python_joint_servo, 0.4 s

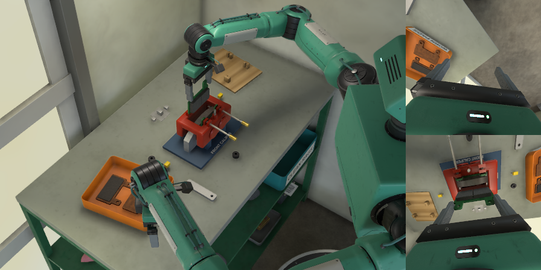R joints 65 73 -56 106 85 -101 68, 523 -461 227, 0 0 -100, 60 80 0, 95. L joints 81 18 -77 81 80 -98 61, 653 46 202, 0 0 -100, 0 100 0, 110. Torso joints 674. Base. Camera 545 810 1415, -2 -67 -74, -100 3 0
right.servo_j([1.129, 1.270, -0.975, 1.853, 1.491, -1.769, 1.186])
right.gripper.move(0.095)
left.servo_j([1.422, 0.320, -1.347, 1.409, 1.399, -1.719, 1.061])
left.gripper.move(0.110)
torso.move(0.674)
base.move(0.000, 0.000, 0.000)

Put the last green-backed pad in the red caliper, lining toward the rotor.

right.servo_j([1.117, 1.272, -0.978, 1.851, 1.484, -1.755, 1.181])
right.gripper.move(0.085)
